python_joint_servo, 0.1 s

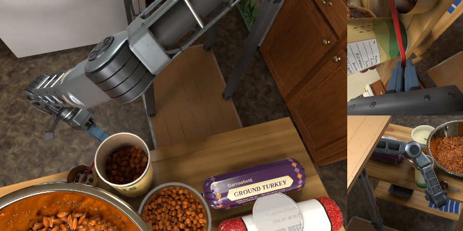R joints 60 75 129 66 93 99 -90, 448 -458 74, 56 53 -64, -41 -49 -77, 8. Torso joints 482. Camera 741 -336 838, -38 13 -92, 26 97 3
arm.servo_j([1.053, 1.312, 2.258, 1.150, 1.624, 1.723, -1.577])
arm.gripper.move(0.008)
torso.move(0.482)

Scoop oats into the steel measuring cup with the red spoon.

arm.servo_j([0.951, 1.363, 2.227, 1.318, 1.664, 1.611, -1.648])
arm.gripper.move(0.006)
